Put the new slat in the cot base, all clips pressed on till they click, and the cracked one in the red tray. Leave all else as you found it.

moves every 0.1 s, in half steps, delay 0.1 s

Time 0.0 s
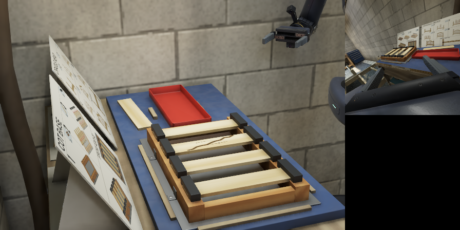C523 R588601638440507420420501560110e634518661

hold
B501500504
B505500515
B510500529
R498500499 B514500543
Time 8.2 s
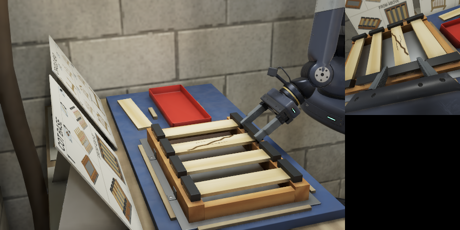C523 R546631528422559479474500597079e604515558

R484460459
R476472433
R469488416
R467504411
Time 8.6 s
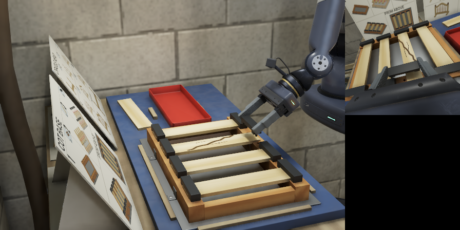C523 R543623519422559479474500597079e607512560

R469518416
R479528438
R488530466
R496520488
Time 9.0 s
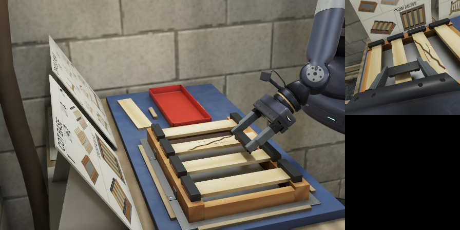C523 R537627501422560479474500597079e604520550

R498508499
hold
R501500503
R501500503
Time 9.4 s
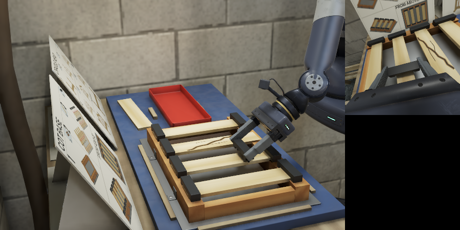C523 R536630500422559479474500597079e602522548

hold
hold
R502506501
R503512499499500502500
R502514501
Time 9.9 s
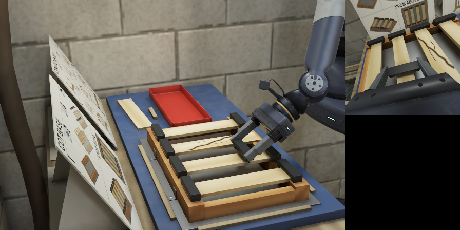C523 R536630499422559479474500597079e602523547

R501512503
R501510503
R501506503
hold
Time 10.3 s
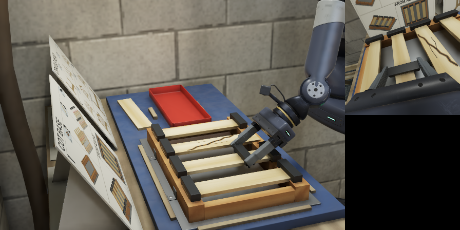C523 R536634499422559479474500597079e601525545

hold
R501500503500500500510
R501500503500500500509
hold
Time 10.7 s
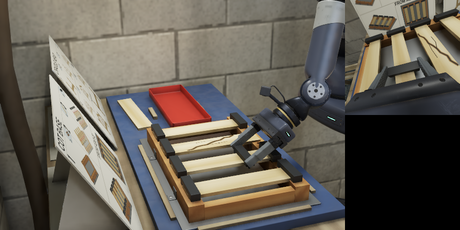C523 R537634499422559479474500597085e601525545

hold
R499494502
R499488502
R499478502
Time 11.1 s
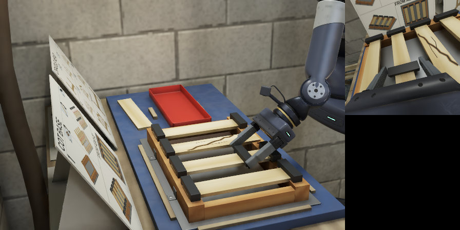C523 R537633499422559479474500597088e601525545

R499470502
R492462504
R478458509
R454462516
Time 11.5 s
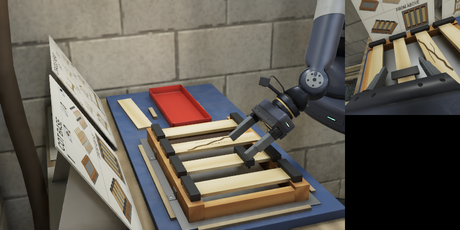C523 R535627500422559479474500597088e603521548

R431468523499500502500
R416478529
R411486531
R409492531499502502500
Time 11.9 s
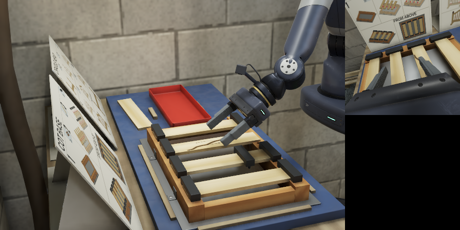C523 R519621504421558479474500597088e598519555

R412498529499502504500
R412504529
R418510529
R433514524499500502500
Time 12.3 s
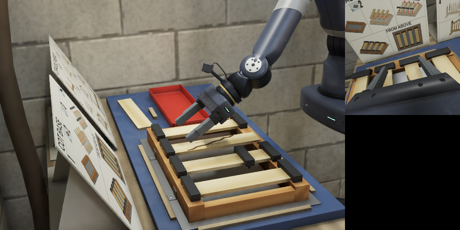C523 R500621510420557479475500597088e588523558

R456520517
R478518509
R492510504
R501504503
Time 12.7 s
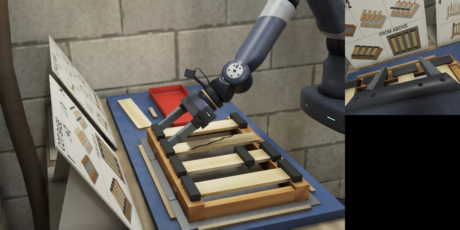C523 R491625513420556479475500597088e580528559

hold
R501498503
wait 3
R499512497
R496524494500498500500
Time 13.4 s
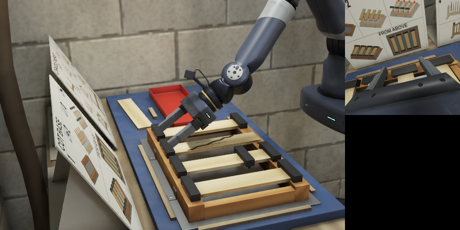C523 R491626513420556479475500597088e580529559

R494530494
R494528498
R496520501
R497508501
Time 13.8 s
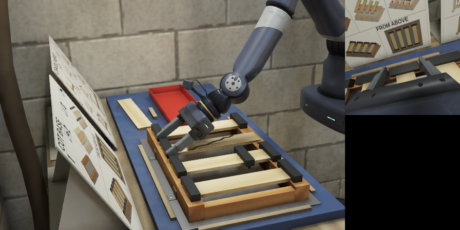C523 R489632512420556478474500597088e577533556

hold
R501500503
R501498503500500500480
R501498503
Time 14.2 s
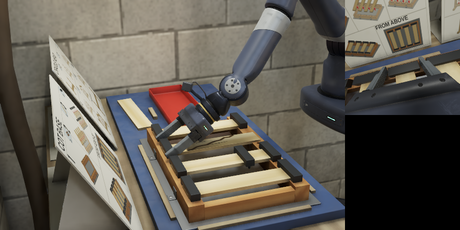C523 R489633512420556478474500597088e576535556

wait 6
R502498501
hold
hold
R502490501
R502482501
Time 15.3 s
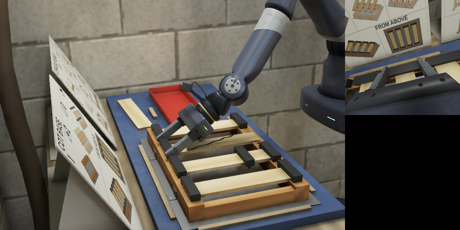C523 R489633512420556479474500597079e576535556

R502468501
R504464499
R515460488
R532462475
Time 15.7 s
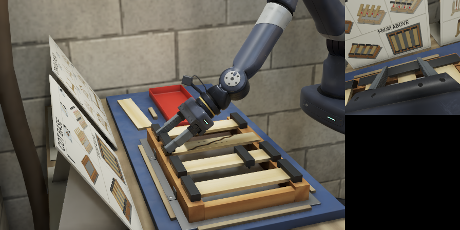C523 R489628511420556478474500597079e578531557

R551472454
R564486441
R568504436499502502500
R564518441
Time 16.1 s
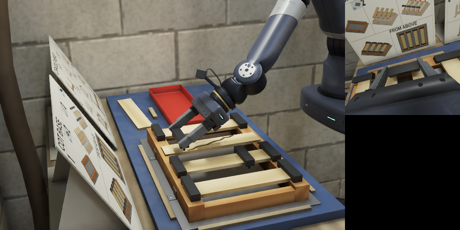C523 R500622502420556478474500597079e586527554

R546528458
R524530479
R508520494
R504508501
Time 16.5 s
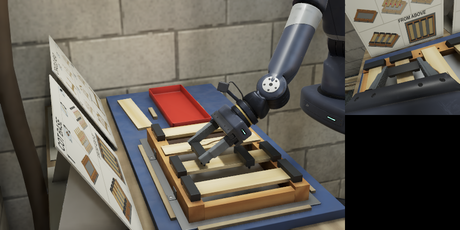C523 R510628492420556479475500597079e590531546

R501502503
hold
hold
hold
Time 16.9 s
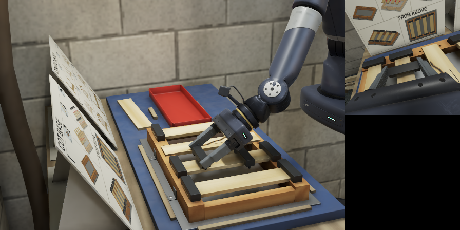C523 R510630492420556479475500597079e589532545

hold
R501504503500498500500
R502512501
R502514501
R502512501498500499500
R501508503
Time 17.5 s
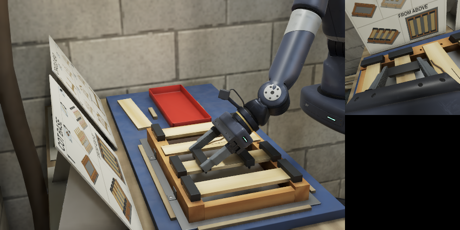C523 R510632492420556478474500597079e589533544

R501506504
hold
hold
R501500503500500500510
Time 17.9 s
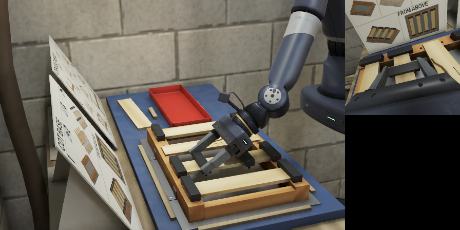C523 R510633492420556478474501597079e588534544

R501500503500500500509
hold
hold
R500496500
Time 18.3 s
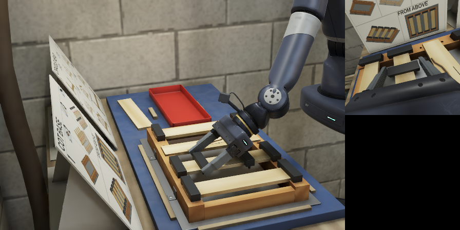C523 R510634492420556478474500597088e588534544

R500490500
R501482503
R501474503
R501466504
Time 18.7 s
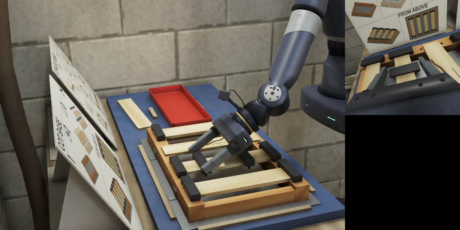C523 R510631492420556478474500597088e589533544

R507460522501500498500
R515462543501500496482
R524472567503500492500
R532484587503500491500
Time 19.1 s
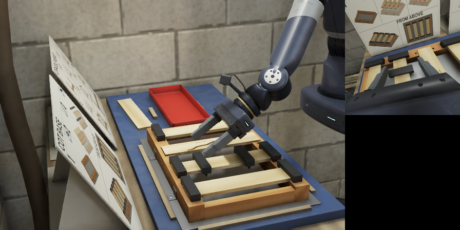C523 R512624498421558478474500596078e592527550

R535496596501502490500
R531506589501502490500
R525516570503500492500
R515520543502500494500
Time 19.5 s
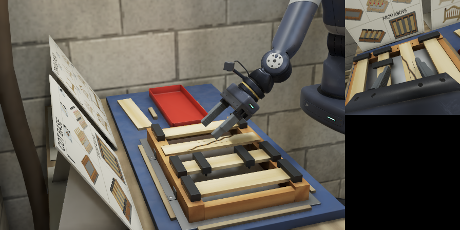C523 R519624517426564480474501597070e595517561

R507518522
R502508507
R501504503
hold
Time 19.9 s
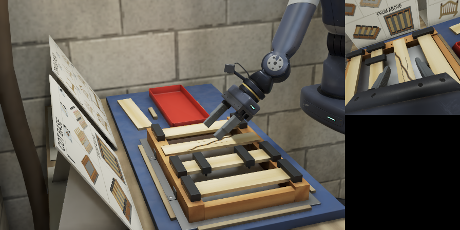C523 R521627521427565480474501597070e594517562

hold
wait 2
R497512501
R494528500
R492534499
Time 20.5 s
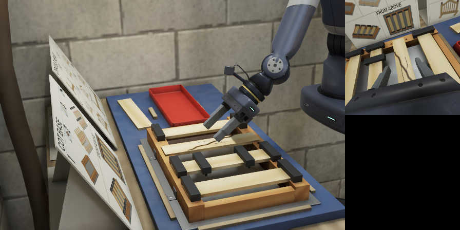C523 R520629521427565480474500597070e593518561

R492528497
R496520501
R497510501
hold
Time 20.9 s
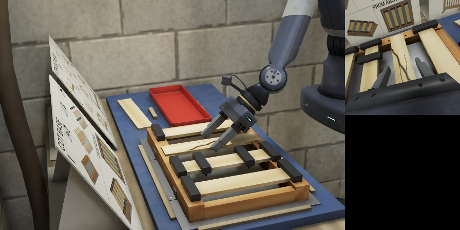C523 R519635520427565480474500597070e589522558

hold
R501498503500500500468
hold
hold
hold
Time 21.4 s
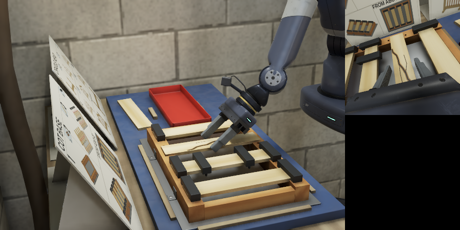C523 R519635520427565480474500597060e589523558

hold
hold
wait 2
R501492503
R501484503
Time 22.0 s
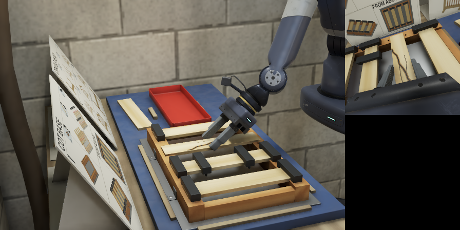C523 R519635520427565480474500597049e589523558

R502474501
R499468504500502500500
R495462521499510502500
R490462541499518502500
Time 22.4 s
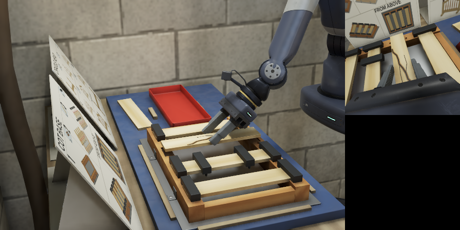C523 R519630520427565481475500597049e591520560

R485468558500528500500
R479476573500536500500
R480482578500538500500
R482488578502536501500
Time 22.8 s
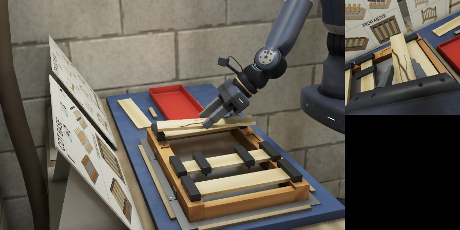C523 R515624532424565495494501600049e594516565

R482490578502536501500
R483492576500538500500
R484494577500538500500
R484496577500538500500
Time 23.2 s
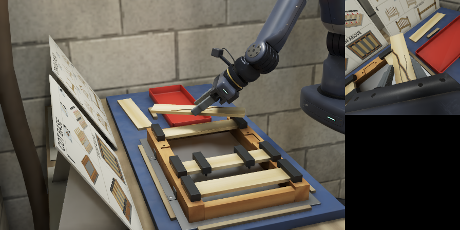C523 R511622549426565517523500597049e592515568

R484498577501538503500
R484500579502538501500
R484500577500536500500
R487502576500536500500
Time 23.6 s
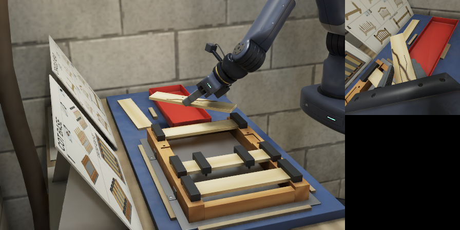C523 R507622566434565538550500587049e588517571

R486502578499538502500
R487504576502538501500
R487506576502536501500
R487510576500536500500
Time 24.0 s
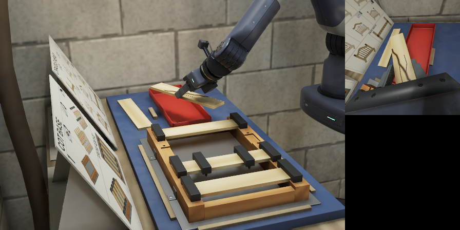C523 R504623583447565555572500569049e582520574

R488512574500538500500
R488514572500536500500
R490520573499536502500
R491528569501534503500
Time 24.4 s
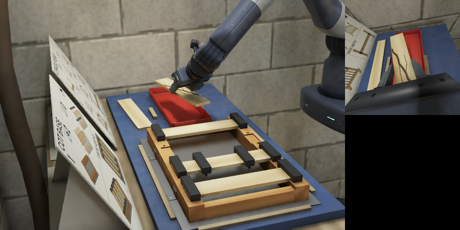C523 R501626599465565567589500546049e573525578

R493534551502526501500
R495534532500516500500
R499522515500506500500
R501508503
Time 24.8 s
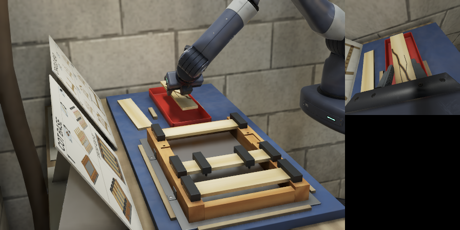C523 R499633610479565573596500527049e565533582

R503500499
hold
hold
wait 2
R502512501498500499500
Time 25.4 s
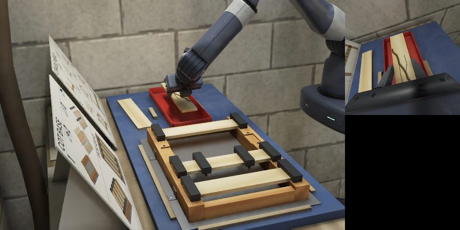C523 R499634610479565573596500527049e564534582

R500526500
R500534500
R502536501
R502528501
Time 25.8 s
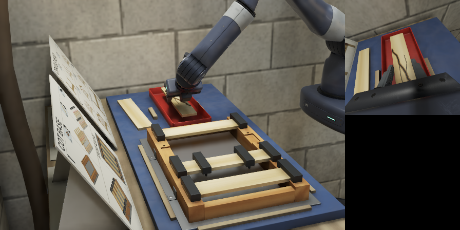C523 R499639610480566573596500527049e562537581

R500518500
R502510501
R502506501
R502502501
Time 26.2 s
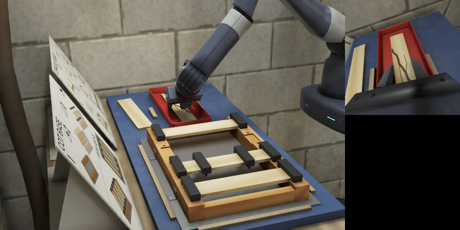C523 R499644610480566573596500527049e560540581

hold
hold
R502502501500500500514
hold
hold
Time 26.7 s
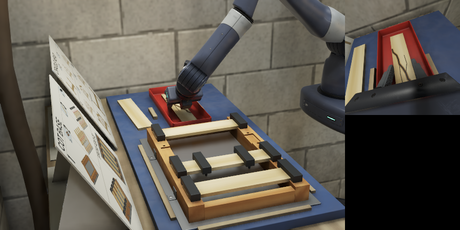C523 R499644610479566573596500527052e560540581

hold
R502498501
R502492501
R501480503
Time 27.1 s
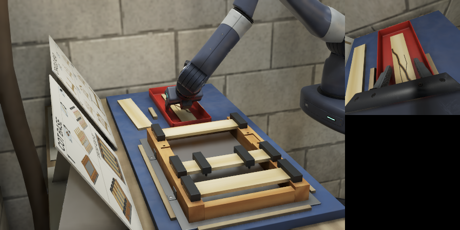C523 R499644610479566573596500527063e560540581

R501468503
R494462500
R480456495
R461458489500498500496
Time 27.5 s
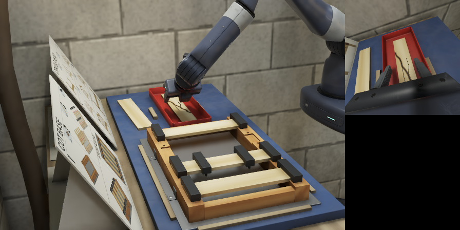C523 R498637610479566573596500527063e562536581

R436464483500496500500
R417476478502494501500
R410490478502494501500
R412502479502494501500
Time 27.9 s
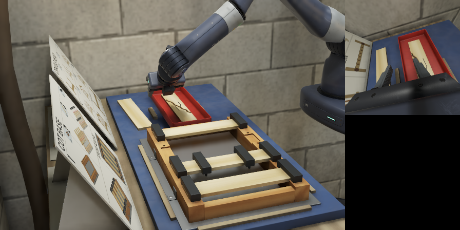C523 R482631606477565572595500530059e560540581

R416512480502492501500
R434520484
R459526490501496503500
R480524495
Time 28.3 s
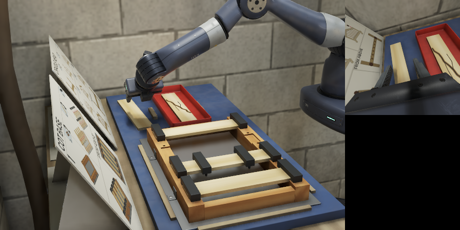C523 R466634601475565572594499534059e552554579

R492514497
R498504499
R502502501
hold
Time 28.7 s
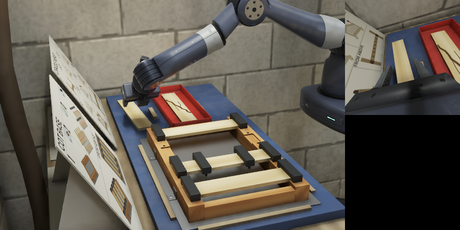C523 R464637601473564572594500535059e550559578

hold
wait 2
R496512501
R491526501500498500500
R494534504
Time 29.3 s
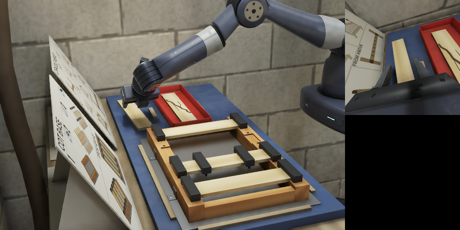C523 R463639601473564572594500535059e550560578

R498528506
R500520506
R501510504
hold
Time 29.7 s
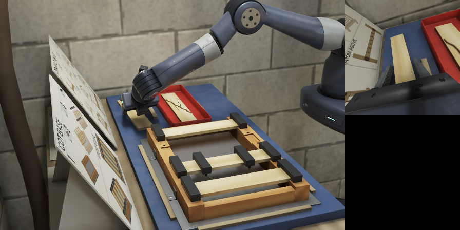C523 R462645602473564572594500535059e548565578

hold
R502498501500500500479
hold
hold
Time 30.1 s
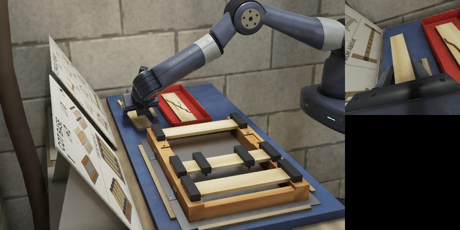C523 R462645602473564572594500535052e548565578

hold
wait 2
R500494500
R500486500
R502474501
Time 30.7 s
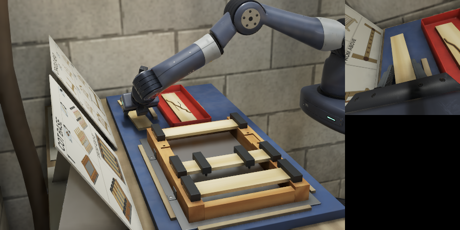C523 R462645602473564572594500535049e548565578

R503462499
R507448492500496500500
R515440482500488500500
R526436460500478500500
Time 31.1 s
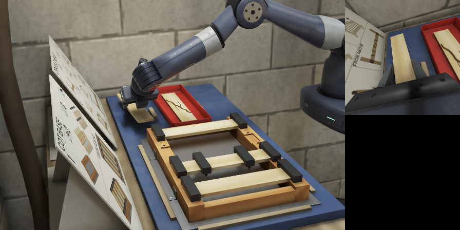C523 R463637601472564571593500537049e550559578

R539442441498470499500
R546454431498466499500
R546466431501464498500
R546474431501464498500
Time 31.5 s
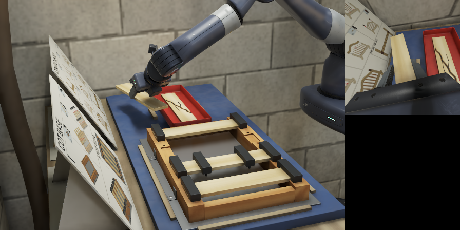C523 R471625589457564564583500556049e561541575

R548480432498464499500
R549484430498464499500
R549486430498464499500
R546490431498464499500
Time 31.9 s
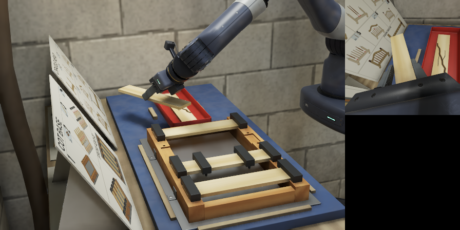C523 R481621574442565549564500577049e573528572

R548492432500464500500
R549494430501464498500
R549498430499464497500
R551500431498464499500
